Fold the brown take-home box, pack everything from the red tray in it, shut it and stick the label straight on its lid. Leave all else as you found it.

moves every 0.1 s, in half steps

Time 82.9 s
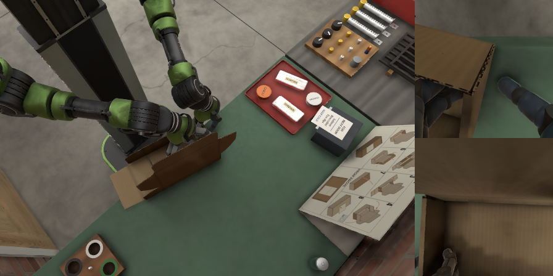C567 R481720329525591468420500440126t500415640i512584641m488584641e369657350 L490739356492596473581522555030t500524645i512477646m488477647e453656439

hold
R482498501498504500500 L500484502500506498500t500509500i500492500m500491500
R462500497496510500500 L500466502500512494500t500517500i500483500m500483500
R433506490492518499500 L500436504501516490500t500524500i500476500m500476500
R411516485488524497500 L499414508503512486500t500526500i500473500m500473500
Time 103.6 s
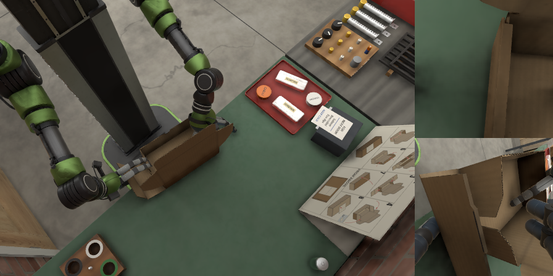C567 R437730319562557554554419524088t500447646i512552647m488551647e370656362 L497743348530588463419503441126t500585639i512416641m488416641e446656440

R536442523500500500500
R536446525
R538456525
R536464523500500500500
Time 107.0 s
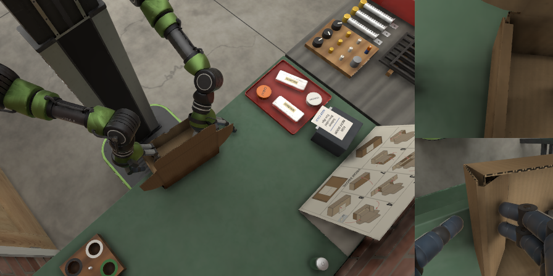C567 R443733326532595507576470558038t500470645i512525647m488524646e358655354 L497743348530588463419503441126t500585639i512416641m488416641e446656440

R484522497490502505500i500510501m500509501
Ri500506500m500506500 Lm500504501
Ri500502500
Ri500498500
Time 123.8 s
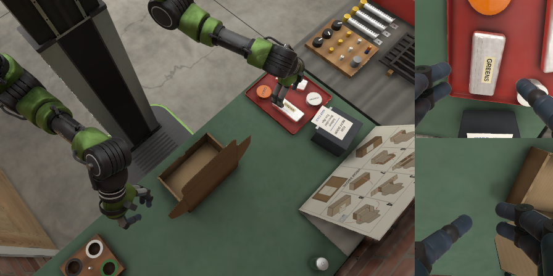C567 R448700282522598496535496593024t500479645i512520646m488520646e373658352 L560722383509599490570501572068t500543646i512458647m488458647e468657419

R492404427481416516500 L506504502502510498500
R495410433483420515500
R496426446485434513500
R497448462489452507500
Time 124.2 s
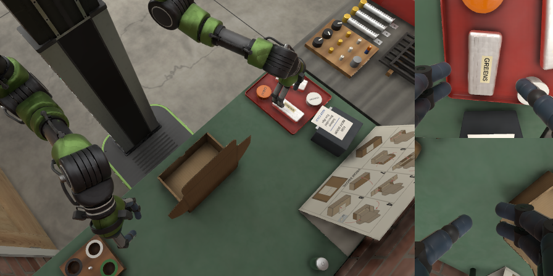C567 R448686271516599496493506600024t500479645i512520646m488520646e378658349 L561723383509599490571500570068t500543646i512458647m488458647e468657419

R498470480494472503500
R497486492
hold
hold
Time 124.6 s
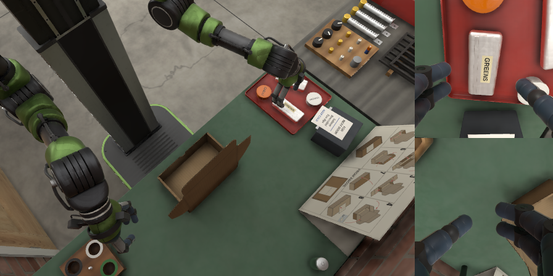C567 R447683269515599495484507598024t500479645i512520646m488520646e379658348 L561723383509599490571500570068t500543646i512458647m488458647e468657419

hold
hold
L504516494t500498500i500501500m500501500
L511536489500498500500t500495500i500504500m500504500
L517562483t500499500i500501500m500501500
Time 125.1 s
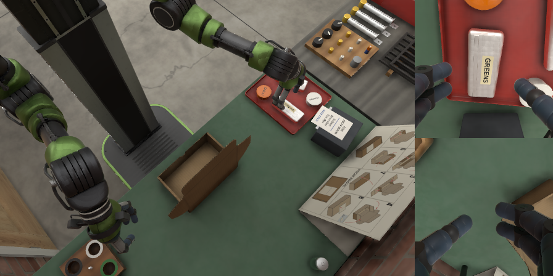C567 R447683269515599495484507598024t500479645i512520646m488520646e379658348 L562726382509599490571500571064t500540646i512460647m488459647e470657418

L520576482t500495500i500504500m500504500
L515574485500498498500t500500499i500501500m500501500
L509562493t500501500
L502540498t500502500
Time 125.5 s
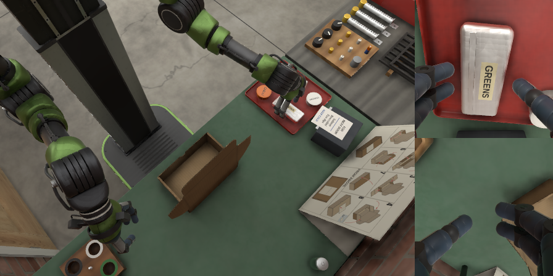C567 R447683269515599495484507598024t500479645i512520646m488520646e379658348 L565738379510599491570500571062t500540645i512461647m488461647e476655414

L500520500
hold
hold
hold
hold
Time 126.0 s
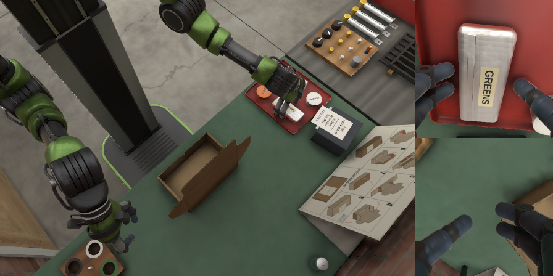C567 R447683269515599495484507598024t500479645i512520646m488520646e379658348 L565740379510599491570500571062t500540645i512461646m488461647e477655414

Lt500495500i500505500m500505500
hold
Lt500495500m500505500
Lt500495500i500505500m500505500
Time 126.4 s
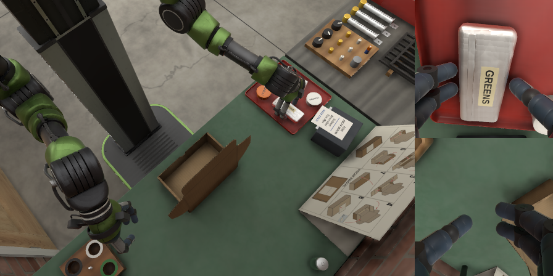C567 R447683269515599495484507598024t500479645i512520646m488520646e379658348 L565740379510599491570500571053t500535646i512465646m488465647e477655414

Lt500495500i500505500m500505500
Lt500495500i500505500m500505500
Lt500495500i500505500m500505500
Lt500499500i500505500m500501500
Li500501500
Lt500493498i500504499m500505499
Lt500487497i500508499m500510498
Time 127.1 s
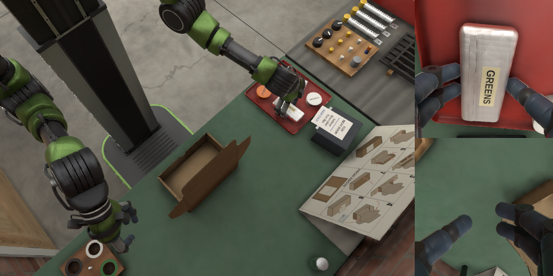C567 R447683269515599495484507598024t500479645i512520646m488520646e379658348 L565740379510599491570500571045t500531646i512469646m488469647e477655414

Lt500482495i500512498m500514497
Li500513498
Li500514497m500515497
Lm500515496
hold
L498492502
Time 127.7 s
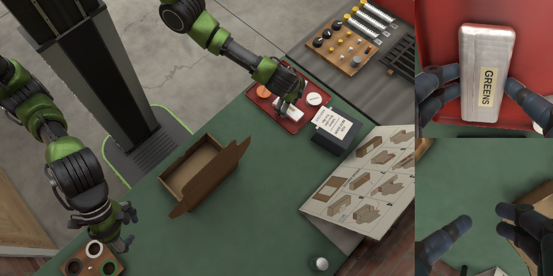C567 R447683269515599495484507598024t500479645i512520646m488520646e379658348 L565740379510599491570500571041t500528645i512470646m488470647e477655414

L498478502
L498458502
L498436502
L498434502
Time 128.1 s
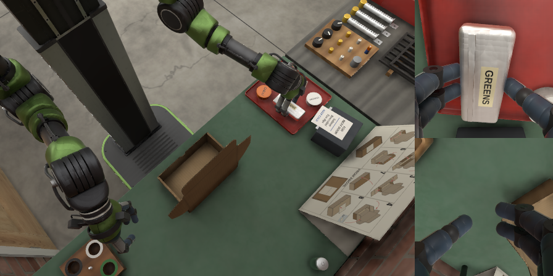C567 R447683269515599495484507598024t500479645i512520646m488520646e379658348 L565734379510599491570500571041t500528645i512470646m488470646e475656415

L500448500
L498472500
hold
hold
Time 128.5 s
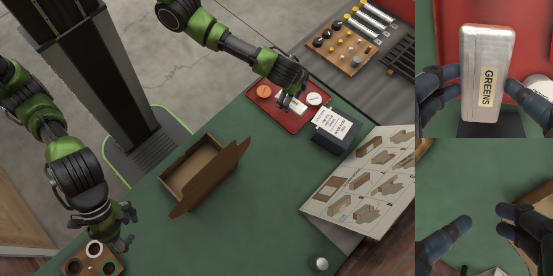C567 R447683269515599495484507598024t500479645i512520646m488520646e379658348 L565728379510599491570499571041t500528645i512470646m488470646e474656416

hold
hold
L487484493
L471468484
